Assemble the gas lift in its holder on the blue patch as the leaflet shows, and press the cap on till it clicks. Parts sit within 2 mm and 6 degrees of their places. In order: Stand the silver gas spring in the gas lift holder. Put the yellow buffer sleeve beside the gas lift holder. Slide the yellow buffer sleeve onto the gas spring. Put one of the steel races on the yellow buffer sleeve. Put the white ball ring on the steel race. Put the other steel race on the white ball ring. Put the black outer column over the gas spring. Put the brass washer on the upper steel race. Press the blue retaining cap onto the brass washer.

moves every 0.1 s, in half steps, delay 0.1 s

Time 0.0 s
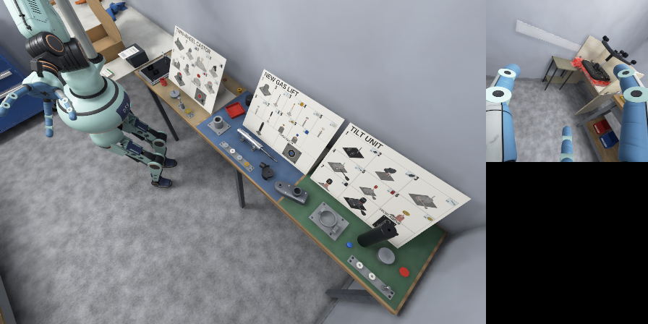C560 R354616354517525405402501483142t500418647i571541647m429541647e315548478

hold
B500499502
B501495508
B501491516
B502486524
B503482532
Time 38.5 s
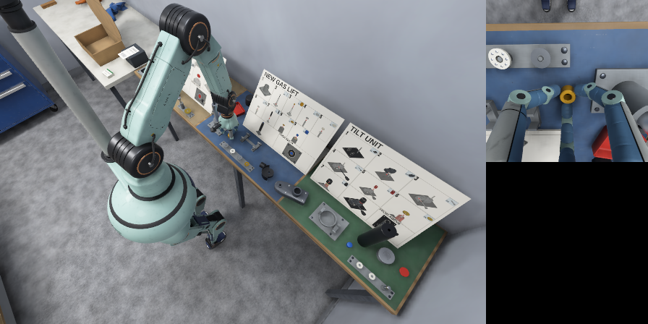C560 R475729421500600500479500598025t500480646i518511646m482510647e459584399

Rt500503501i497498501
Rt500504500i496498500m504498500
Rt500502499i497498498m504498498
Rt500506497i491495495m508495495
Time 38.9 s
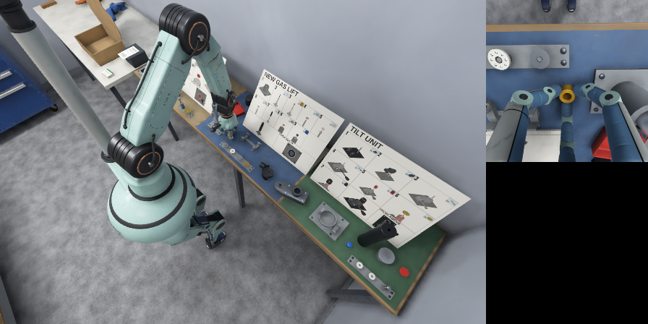C560 R474729422500600500478500598021t500482647i517509647m484509647e459584399

Rt500510495i487492492m513492492
R500494500i487493493
R499466502505500496500t500510495
R496434499510500493500
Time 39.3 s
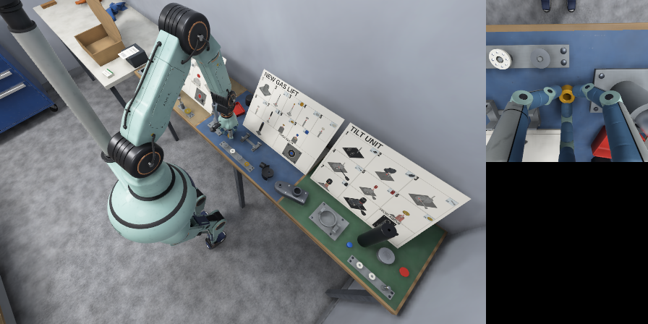C560 R474728422500600500479500598019t500482646i515509646m485508646e459583398

R488408499513500489500
R480396501513500489500
R478396504514500490500
R478394504516500492500
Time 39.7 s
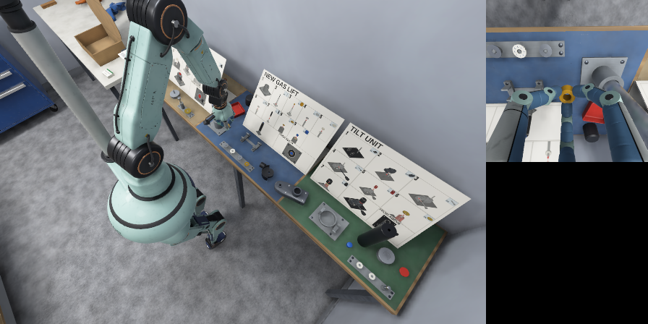C560 R472707422508599510478492597019t500483646i515509646m485508646e449568387

R477396501516500492500
R476394503516500492500
R478396504512500494500
R479394505507500497500
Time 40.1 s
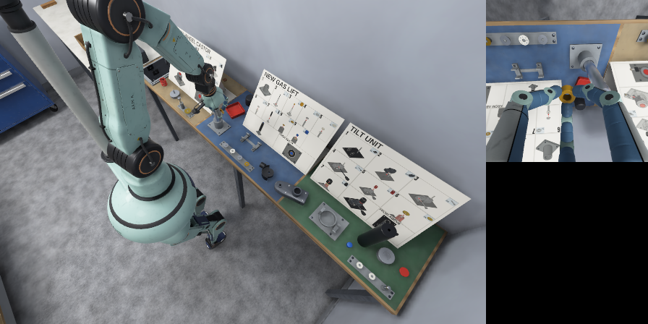C560 R467686423514597521477483596019t500483646i515509646m485508646e433554367

R478394507498500503500
R480398515487500511500
R484410540477498515500
R488428565472498519500
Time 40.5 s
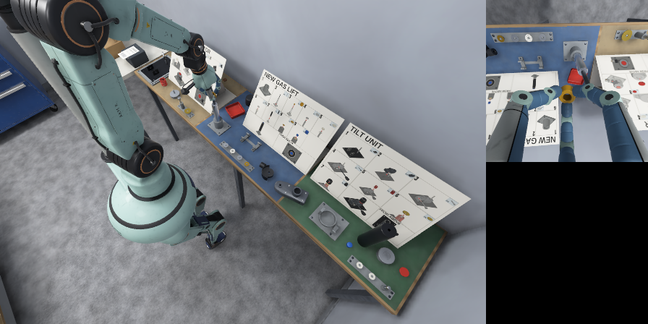C560 R462660425511598518478485596019t500483646i515509646m485508646e423549351

R494460574473500518500
R500488569479500512500
R500500544488500506500
R500502517
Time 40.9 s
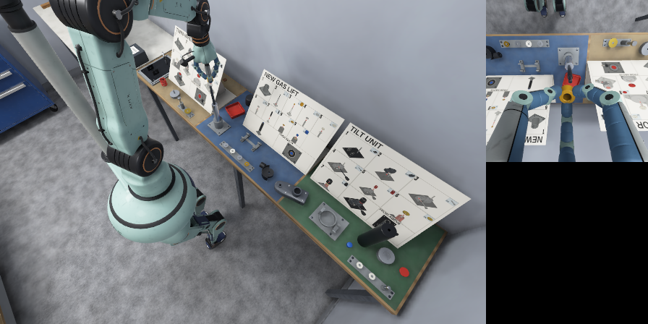C560 R460653439501600500478500598019t500483646i515509646m485508646e428552365

hold
hold
hold
R497526498499500502500
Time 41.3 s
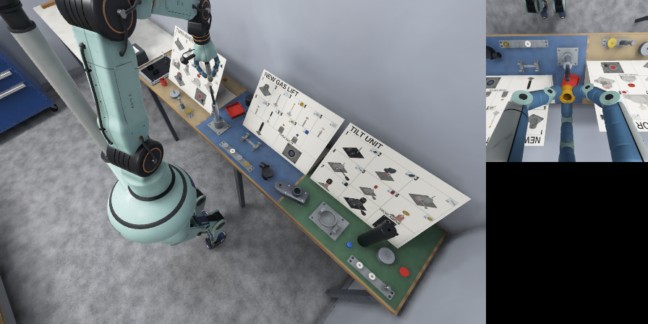C560 R460653440500600500478500598019t500483646i515509646m485508646e429553367

R492548494
R493552495
R497546498
R500536500i489492494m512494494
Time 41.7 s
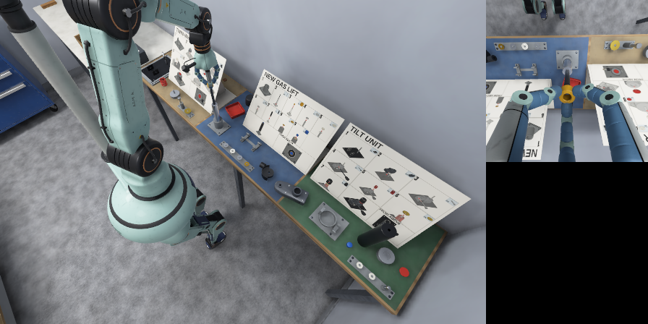C560 R459662439500600499478501598019t500483646i515509646m485508646e430554370

R500532500
R500538500
R500550500
R500560500
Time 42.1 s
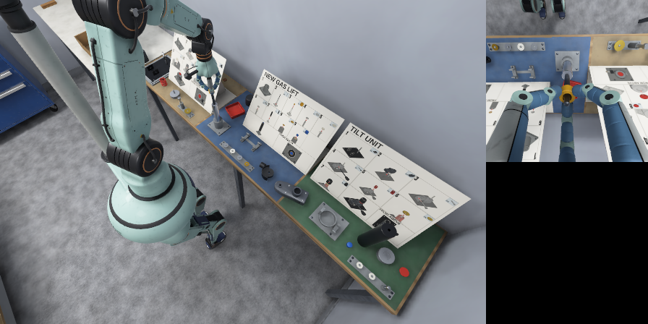C560 R459670439500600499478501598019t500483646i516508646m485509646e432556374

R500564500
R498562499
R498554499
R500530500
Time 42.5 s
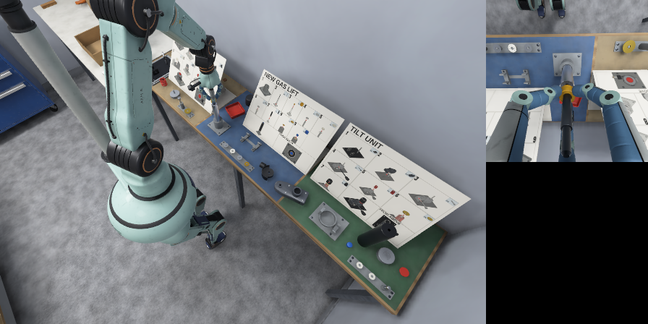C560 R459683439500600499478501598019t500483646i516508646m485509646e436560381

hold
hold
hold
Rt500506497i491495496m508494496
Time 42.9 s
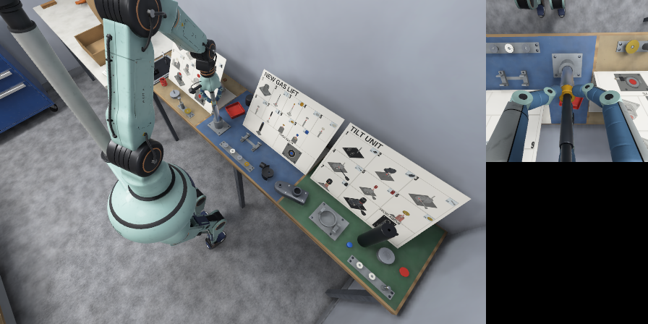C560 R459687439500600499478501598019t500483646i516508646m485509646e437561383

Rt500492503i506504504m493503504
Rt500465507i531519507m468518507
Rt500449504i545527503m455527503
Rt500454498i540523499m460524499
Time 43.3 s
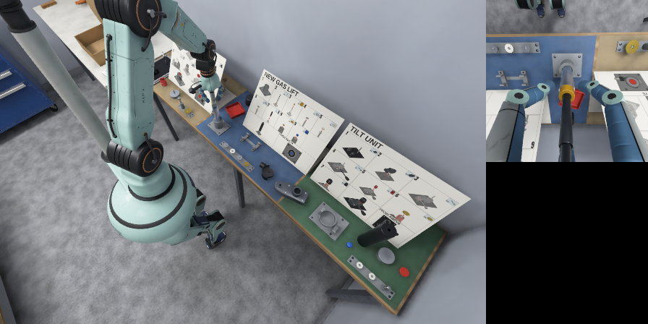C560 R459687439500600499478501598061t500460652i533519653m467519653e436561383

Rt500471495i529517494m471517494
Rt500484496i516509495m484509495
hold
Rt500495498
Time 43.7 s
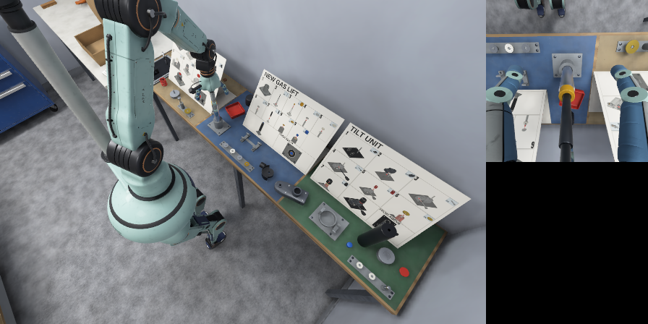C560 R459687439500600499478501598142t500420648i569540648m431540648e436561383

Rt500506499i495497499m505497499
Rt500512499i490494499m510494499
Rt500513499i491495499m509495499
Rt500509499i491495499m509495499
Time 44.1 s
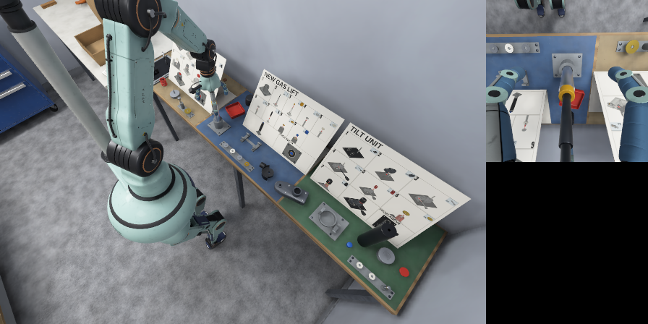C560 R459687439500600499478501598128t500428647i562536647m438536647e436561383

Rt500506500i490494500m510494500
Rt500505500i489494500m511494500
Rt500505500i489494500m511494500
Rt500506500i489494500m511494500
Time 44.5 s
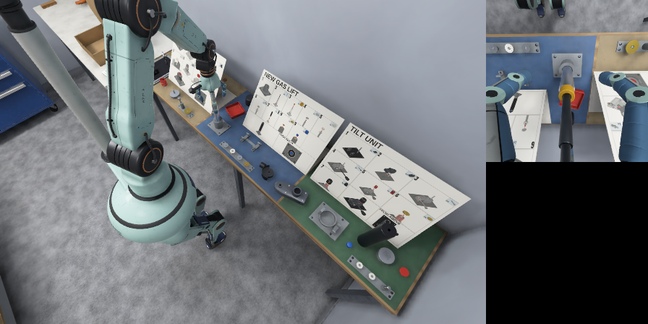C560 R459687439500600499478501598104t500437646i550529646m450529647e436561383

Rt500508500i489494500m511494500
Rt500509500i489494496m510494496
Rt500509500i490494492m510494492
Rt500509500i494496494m506496494
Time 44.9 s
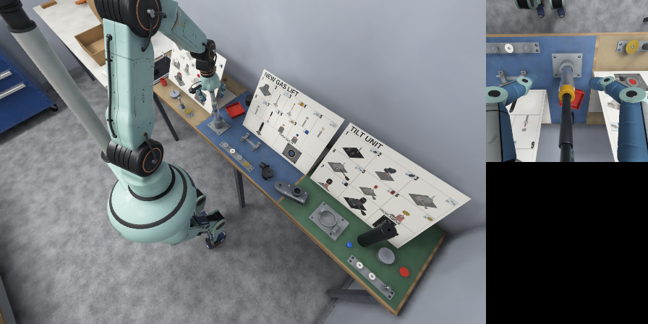C560 R459687439500600499478501598076t500447646i537521644m463521644e436561383

Rt500511497i496497494m504497494
Rt500512493i497498495m503498495
Rt500510492
hold
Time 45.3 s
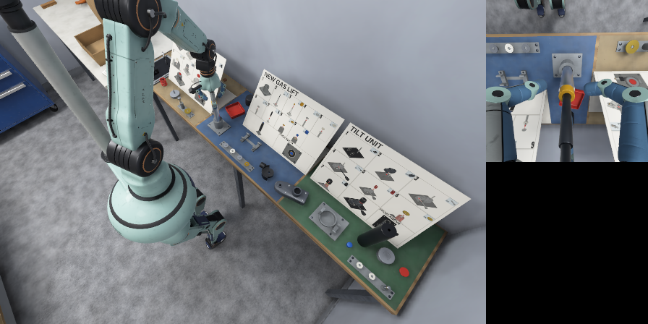C560 R459687439500600499478501598058t500459643i530517637m469517637e436561383

Rt500503495
Rt500502498i499499499m502499499
Rt500503501i493496497m507496497
Rt500499502i500501500m500501500
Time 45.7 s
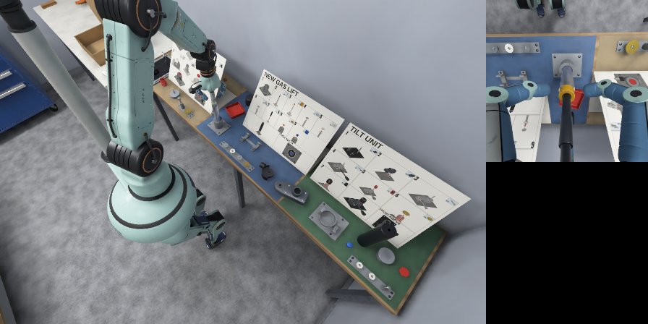C560 R459687439500600499478501598051t500466636i529516635m471516635e436561383

R500494500t500500499i500500501m500501500
R500466500t500500497i503502501m497502501
R500434500
R500412500
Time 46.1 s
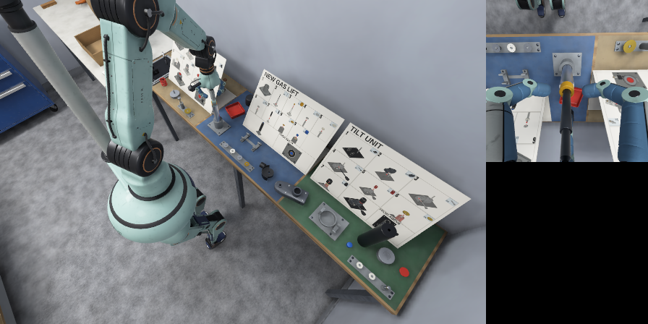C560 R459681439500600499478501598050t500466635i528516635m472517634e436560382

R502406501
R502402501
R500408500
R499420502
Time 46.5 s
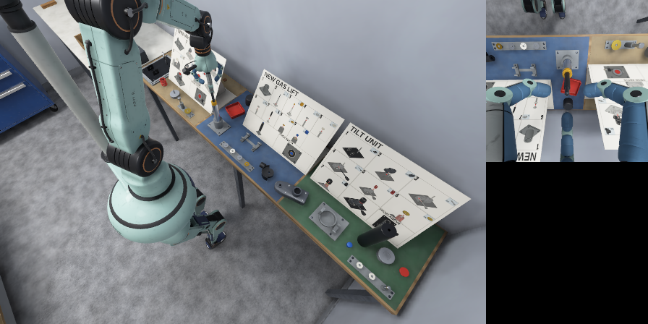C560 R459660439500600500478500598051t500466635i529517635m471517634e431554371

R499442502
R502470501
R502492501
hold
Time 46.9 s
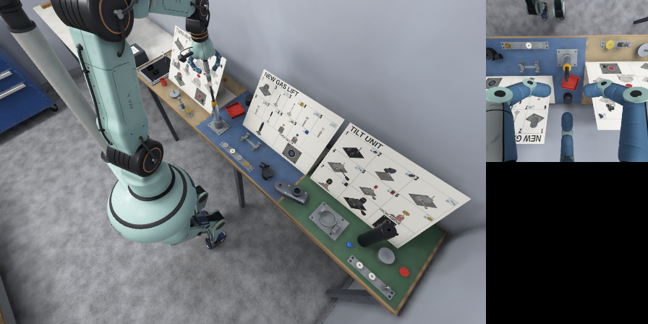C560 R459650439500600500478500598051t500466635i529517635m471517634e428552366

hold
hold
B500497500
B499492500
B498486500
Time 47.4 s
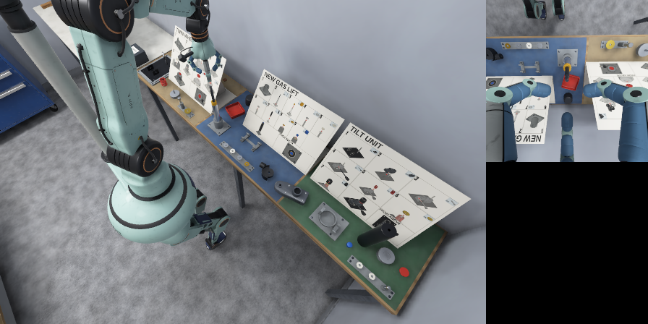C560 R459650439500600499478501598051t500466635i529517635m471517634e429552366

B497481500
B496477500
B496473500
B496470501
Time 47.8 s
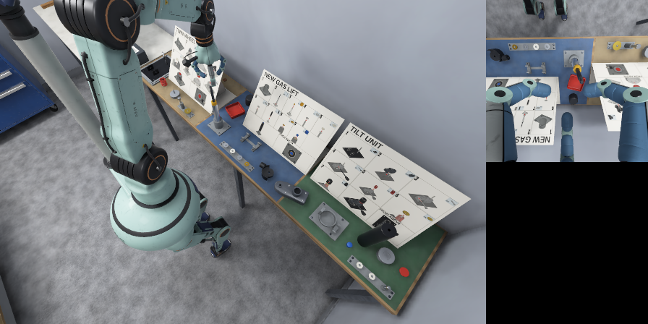C560 R464650432500600499478501598051t500466635i529517635m471517634e433552359

R501500498 B496467501
B495465500
B495464500
B495464500
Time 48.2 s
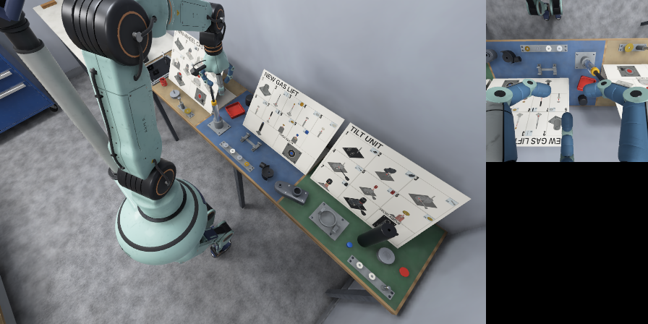C560 R473650419500600499478501598051t500466635i529517635m471517634e441552347

B495465500
B495466500
B496468501
B496471501
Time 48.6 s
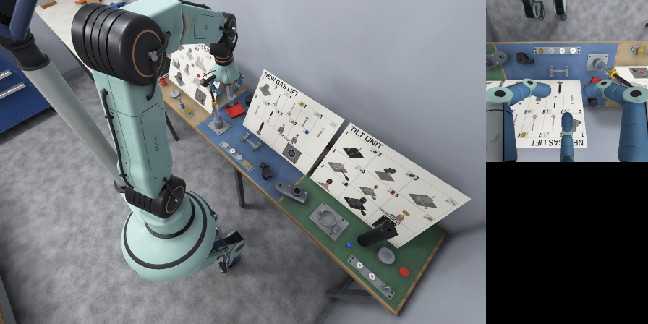C560 R482650406500600499478501598051t500466635i529517635m471517634e450552334

B496475500
B497479500
B498484500
B498489500
